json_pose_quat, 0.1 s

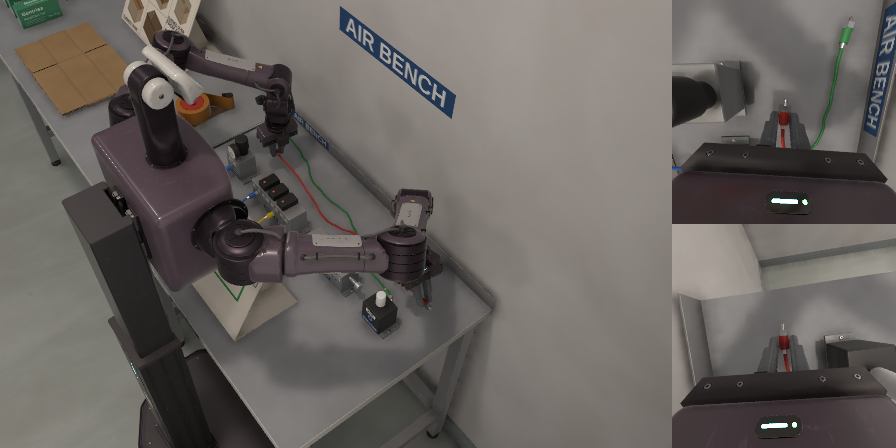R 495 -336 65, -2 -38 -93, -100 6 0, 16. L 492 320 64, 2 16 -99, 99 -11 1, 16. Base. Camera -245 -933 1513, 38 50 -78, 80 -60 1
{"right": {"position": [0.495, -0.336, 0.065], "rotation": [0.139, 0.674, -0.713, 0.133], "gripper": 0.016}, "left": {"position": [0.492, 0.320, 0.064], "rotation": [0.053, -0.743, -0.664, -0.064], "gripper": 0.016}, "base": [0.000, 0.000, 0.000]}

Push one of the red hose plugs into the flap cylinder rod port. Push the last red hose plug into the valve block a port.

{"right": {"position": [0.488, -0.336, 0.120], "rotation": [0.134, 0.689, -0.700, 0.132], "gripper": 0.000}, "left": {"position": [0.486, 0.322, 0.119], "rotation": [0.049, -0.753, -0.653, -0.060], "gripper": 0.000}}
